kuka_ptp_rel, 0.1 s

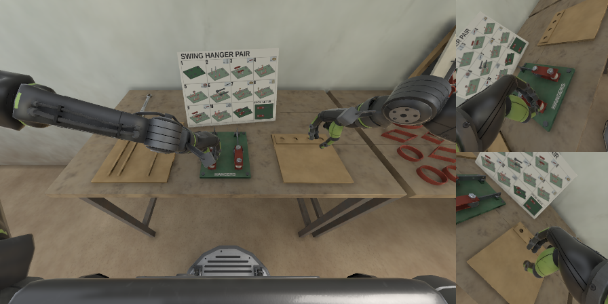R joints 122 77 -113 124 79 -62 36, 435 -287 120, 0 -1 -100, 97 25 -1, 24, tips 15 27 124, 24 66 125, 6 66 125, -10 40 66, -21 39 59. L joints 117 37 -123 129 56 -45 74, 410 57 52, 3 -1 -100, -81 58 -4, 10, tips 16 -35 124, 24 -58 125, 6 -61 125, -9 -40 61, -21 -40 55. Torso joints 328. Base. Head 0 50. Camera 99 -1 463, 64 0 -77, 0 -100 0

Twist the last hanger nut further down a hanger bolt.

R: PTP_REL {A1 -0.05, A2 -0.03, A3 -0.03, A4 -0.03, A5 -0.05, A6 0.06, A7 0.02}
R: GRIP(24.2)
L: PTP_REL {A1 1.48, A2 -0.11, A3 -2.33, A4 -1.23, A5 4.02, A6 4.88, A7 -7.32}
L: GRIP(0.0)
L: SET_ring({ring_x 0.0, ring_y -0.5, ring_z -1.5})
